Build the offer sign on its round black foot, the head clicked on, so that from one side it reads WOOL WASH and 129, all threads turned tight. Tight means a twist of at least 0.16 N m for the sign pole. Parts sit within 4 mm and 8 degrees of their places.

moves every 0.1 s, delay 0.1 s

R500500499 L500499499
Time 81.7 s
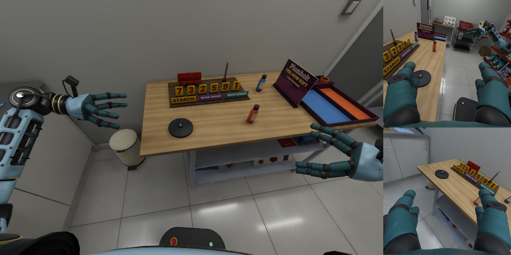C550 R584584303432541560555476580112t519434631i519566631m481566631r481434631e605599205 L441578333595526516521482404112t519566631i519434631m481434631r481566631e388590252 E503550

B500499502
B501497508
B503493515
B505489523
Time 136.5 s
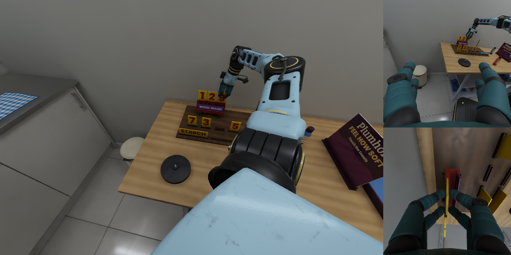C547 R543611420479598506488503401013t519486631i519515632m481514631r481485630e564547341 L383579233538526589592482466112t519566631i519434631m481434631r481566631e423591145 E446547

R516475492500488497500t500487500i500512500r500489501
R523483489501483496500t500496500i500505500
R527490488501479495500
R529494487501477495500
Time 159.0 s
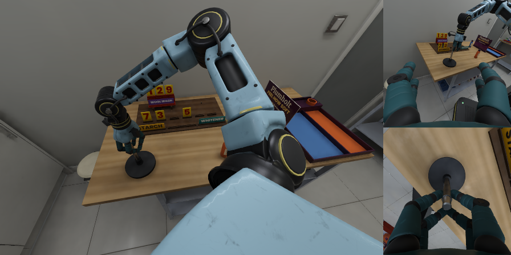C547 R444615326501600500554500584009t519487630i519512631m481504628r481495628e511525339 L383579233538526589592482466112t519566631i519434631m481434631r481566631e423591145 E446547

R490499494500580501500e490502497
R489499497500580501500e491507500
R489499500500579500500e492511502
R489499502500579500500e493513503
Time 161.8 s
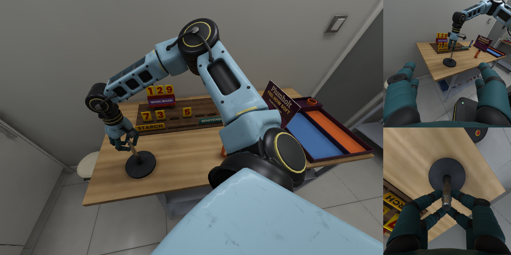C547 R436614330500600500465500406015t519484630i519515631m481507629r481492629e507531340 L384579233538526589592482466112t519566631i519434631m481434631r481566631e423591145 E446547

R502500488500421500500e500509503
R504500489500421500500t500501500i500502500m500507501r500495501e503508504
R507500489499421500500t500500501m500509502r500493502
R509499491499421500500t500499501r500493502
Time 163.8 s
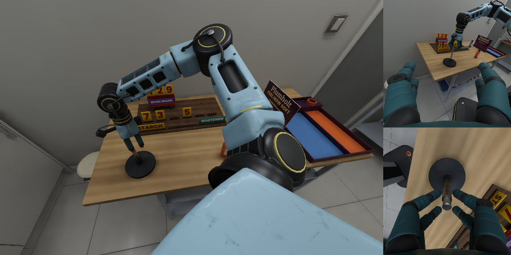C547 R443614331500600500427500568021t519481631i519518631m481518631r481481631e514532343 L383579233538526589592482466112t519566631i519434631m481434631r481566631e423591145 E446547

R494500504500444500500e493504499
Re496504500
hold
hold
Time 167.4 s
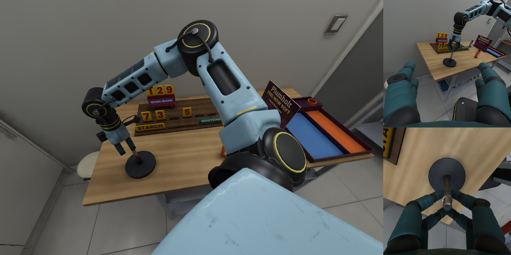C547 R437615326500600500549500413009t519488630i519513631m481504627r481495628e507531339 L384579233538526589592482466112t519566631i519434631m481434631r481566631e424591145 E446547

R500499512500579500500e499501500
R503499512500579500500e500498499
R505499511500579500500e501496499
R508499510500580500500e502493498
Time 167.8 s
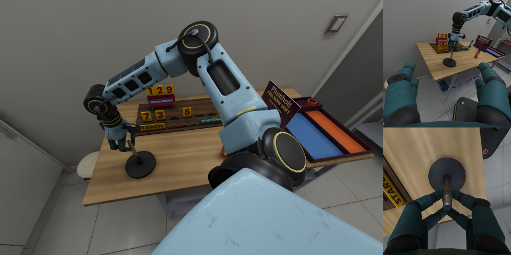C547 R436615330500600500466500406009t519488630i519513631m481504627r481495628e507530339 L384579233538526589592481466112t519566631i519434631m481434631r481566631e424591145 E446547

R509499508500576500500e502492498
R508499505500556500500
hold
hold
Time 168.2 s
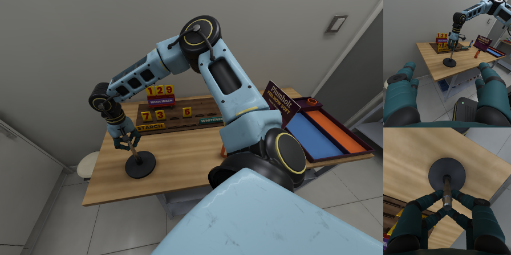C547 R438615332500600500415500447009t519488630i519513631m481504627r481495628e508528339 L384579233538526589592482466112t519566631i519434631m481434631r481566631e423591145 E446547

hold
hold
hold
R498499497500476500500t500520490i500468482m500477485r500523485
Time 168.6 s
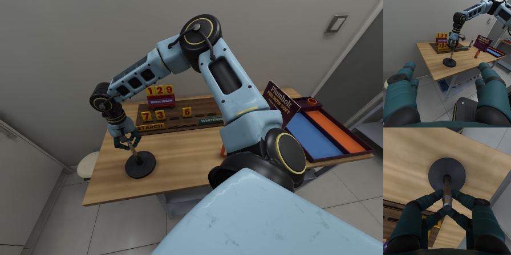C547 R438615332500600500413500451009t519488630i519513631m481504627r481495628e508528339 L383579233538526589592482466112t519566631i519434631m481434631r481566631e423591145 E446547

R495499494500452500500t500507497i500488495m500492496r500509496
R494499491500433500500t500499500i500501500m500501500r500499500e494511502
R495499489500425500500t500497500i500503500m500503500r500497500e495511502
R497499488500422500500t500497500i500504500m500504500r500496500e497512503
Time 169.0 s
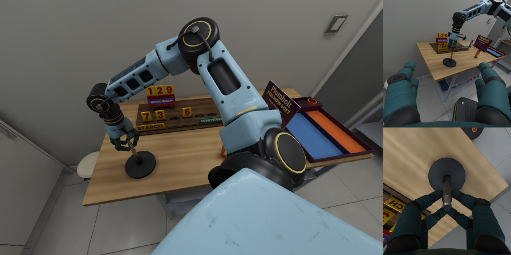C547 R437615330500600500455500411014t519485631i519515631m481507628r481492628e507530339 L384579233538526589592482466112t519566631i519434631m481434631r481566631e423591145 E446547

R499499488500421500500e498511503
R502500488500421500500t500499500e500511504
R504500489500421500500e503508504
R507500490500421501500m500503501r500497501e505506504
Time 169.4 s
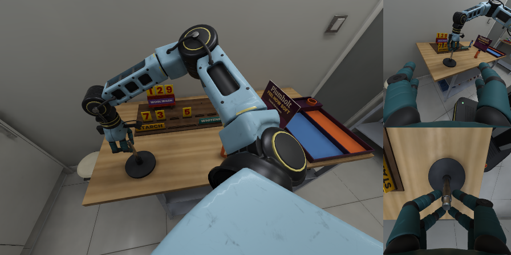C547 R436615326501600500539500408018t519483631i519518631m481509628r481490628e507533341 L383579233538526589592482466112t519566631i519434631m481434631r481566631e423591145 E446547

R509499491500421501500m500504501r500497501e506505504
R511499492500421500500t500499500m500506502r500495502
R512499495500421500500i500501500m500506502r500495502e507498502
R513500497500421500500m500505502r500495502e508495501
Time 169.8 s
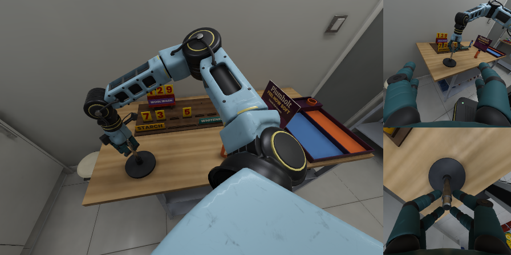C547 R439615324500600500595500470019t519483631i519518631m481514630r481486630e509534342 L383579233538526589592482466112t519566631i519434631m481434631r481566631e423591145 E446547

R514500500500421500500t500499500m500504501e509497502
R514500503500421500500e509495501
R513499505500421500500r500498500
R511499507500421500500
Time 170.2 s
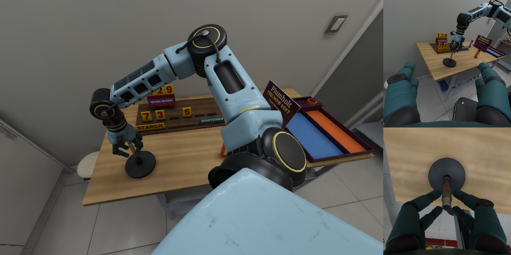C547 R443614324500600500585500553021t519482631i519519631m481518631r481482631e512532343 L383579233538526589592482466112t519566631i519434631m481434631r481566631e423591145 E446547

R509499509500421500500e507497501
R507500511500421500500e505500502
R504500512500421500500e503500501
R502500512500421500500e501499500
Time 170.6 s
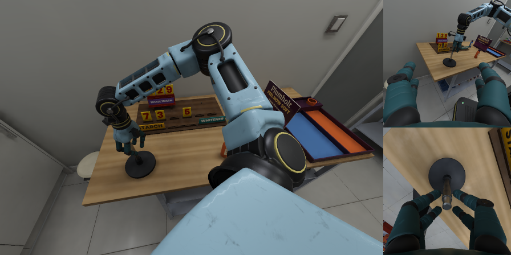C547 R445615328500600500515500599021t519482631i519519631m481518631r481481631e515532343 L383579233538526589592482466112t519566631i519434631m481434631r481566631e423591145 E446547

R500500512500421500500e499502500
R497499511500420500500e497505501
R494499510500420500500e494502499
R492499508500420500500e491501498
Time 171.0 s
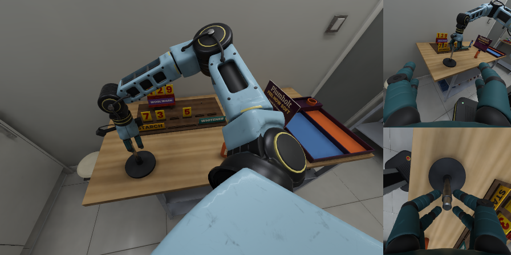C547 R444615331500600500434500576021t519482631i519519631m481518631r481481631e515532343 L383579233538526589592482466112t519566631i519434631m481434631r481566631e423591145 E446547

R492500506500425500500e491502498
R494500504500445500500e493504499
R497500502500468500500
hold
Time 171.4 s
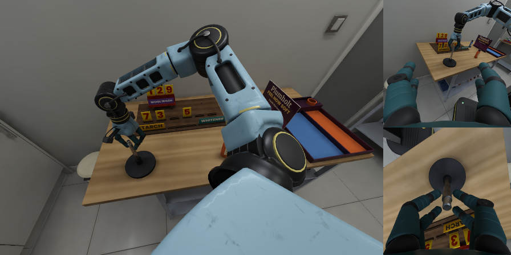C547 R441615333500600500402500519021t519482631i519519631m481518631r481481631e513533343 L383579233538526589592482466112t519566631i519434631m481434631r481566631e423591145 E446547

hold
R501499500
hold
Rt500504500i500495500m500496500r500505500
hold
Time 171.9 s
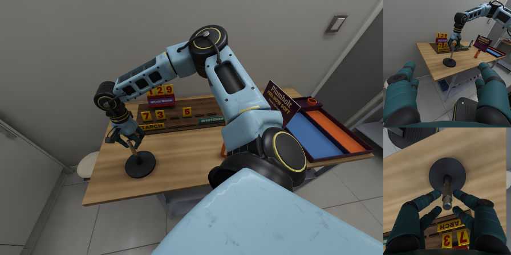C547 R441614333500600500401500515021t519482631i519519631m481518631r481481631e513533343 L383579233538526589592482466112t519566631i519434631m481434631r481566631e423591145 E446547

Rt500504500i500495500m500496500
Rt500504500i500495500m500496500r500505500
Rt500499500i500500499m500496500r500505500
Rt500501500i500497499m500499500r500501500
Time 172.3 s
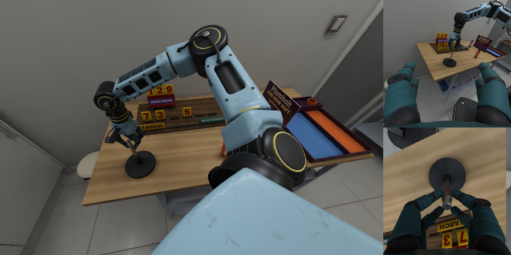C547 R441614333500600500401500515013t519486631i519515632m481513631r481487631e513533343 L383579233538526589592482466112t519566631i519434631m481434631r481566631e423591145 E446547

Rt500512495i500481491m500484492r500516492
Rt500523489i500466480m500470481r500530481
R502500499500504500500t500529482i500458468m500463471r500537470
R505499498500524500500i500459469m500468475r500532474
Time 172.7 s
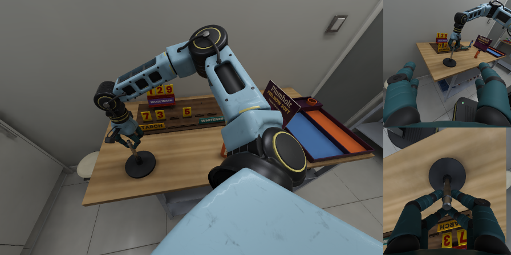C547 R441614333500600500401500515009t519487630i519513631m481505628r481495628e513533343 L383579233538526589592482466112t519566631i519434631m481434631r481566631e423591145 E446547

R508499496500547500500i500459469m500468475
R510499494500565500500e504491498
R510499492500574500500t500527484e503491498
R509499490500577500500e501490497
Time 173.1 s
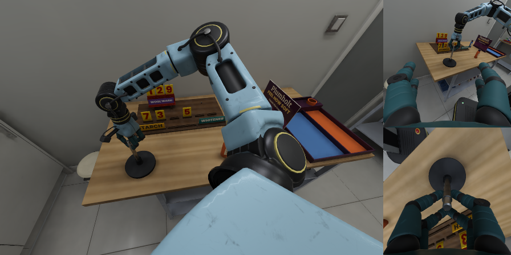C547 R443615332500600500420500560009t519488630i519513631m481505627r481496628e514530342 L383579233538526589592482466112t519566631i519434631m481434631r481566631e423591145 E446547

R507499489500579500500e498488495
R504499488500579500500e495487493
R502499487500579500500e492487492
R499499488500579500500e491491493
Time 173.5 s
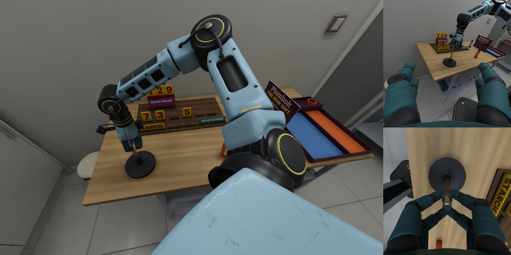C547 R445615328500600500493500600009t518488630i519513631m481505627r481496628e513526340 L383579233538526589592482466112t519566631i519434631m481434631r481566631e423591145 E446547

R496499488500580500500e491495495
R494499490500580500500e492500497
R492499491500580500500e490502497
R491499494500579500500e490504498
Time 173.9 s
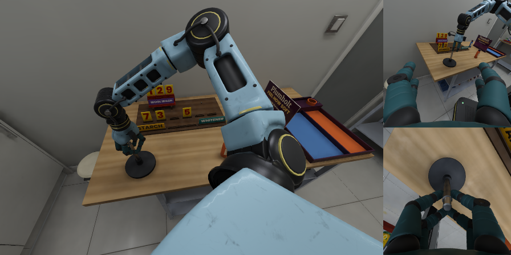C547 R444615325500600500571500570009t518488630i519513631m481505627r481496628e510526339 L383579233538526589592482466112t519566631i519434631m481434631r481566631e423591145 E446547

R490499496500579500500e491506499
R489499499500579501500e492509501
R489499501500579501500e493511502
R490499504500579500500e494512503
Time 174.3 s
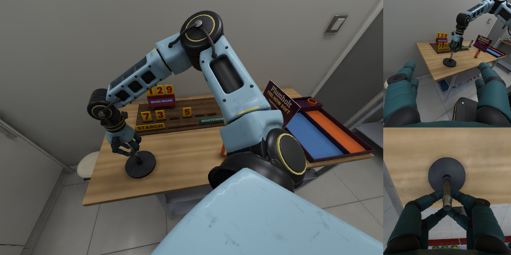C547 R440615324500600500600500492009t518488630i519513631m481505627r481496628e508528339 L383579233538526589592482466112t519566631i519434631m481434631r481566631e423591145 E446547

R491499506500579500500e494511502
R493499508501580500500e496509502
R495499510501580500500e497506501
R497499511501580500500e498504501
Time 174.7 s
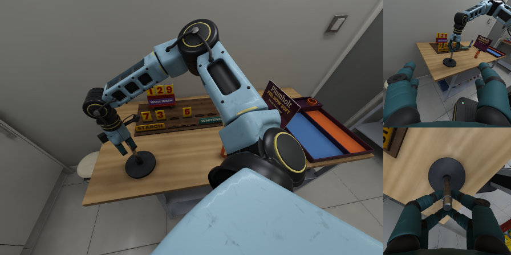C547 R437615326500600500558500419009t518488630i519513631m481505627r481496628e506531339 L384579233538526589592482466112t519566631i519434631m481434631r481566631e423591145 E446547

R500499512500579500500e499502500
R503499512500579500500e501499500
R505499511500579500500e502496499
R508499510501579500500e503492498
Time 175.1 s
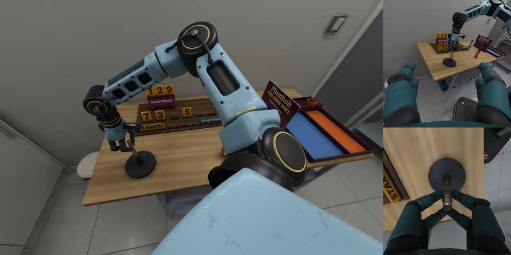C547 R436615329500600499476500403009t518488630i519513631m481505627r481496628e507530339 L384579233538526589592482466112t519566631i519434631m481434631r481566631e424591145 E446547

R509499509501575500500e503491498
R508499506500556500500
hold
R503499501500514500500
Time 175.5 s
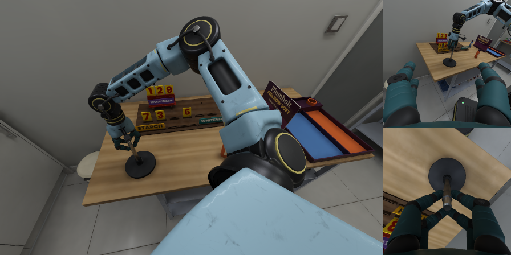C547 R438615332500600500417500445009t518488630i519513631m481505627r481496628e508528339 L384579233538526589592482466112t519566631i519434631m481434631r481566631e423591145 E446547

hold
hold
hold
R498499497500476500500t500521489i500466479m500475483r500525482
